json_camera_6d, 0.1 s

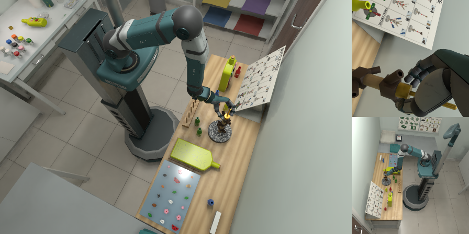R 266 -8 982, 39 87 29, 88 -44 15, 33, tips 15 23 124, 21 71 125, 4 71 125. Base. Camera 1163, -6 -40 -91
{"arm": {"position": [0.266, -0.008, 0.982], "rotation": [-0.261, -0.202, 0.944, 0.884, -0.443, 0.150], "gripper": 0.033, "thumb": [0.015, 0.023, 0.124], "index": [0.021, 0.071, 0.125], "middle": [0.004, 0.071, 0.125]}, "base": [0.000, 0.000, 0.000]}

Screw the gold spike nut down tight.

{"arm": {"position": [0.265, -0.008, 0.982], "rotation": [-0.261, -0.203, 0.944, 0.884, -0.443, 0.149], "gripper": 0.025, "thumb": [0.016, 0.027, 0.124], "index": [0.021, 0.067, 0.125], "middle": [0.004, 0.066, 0.125]}, "base": [0.000, 0.000, 0.000]}
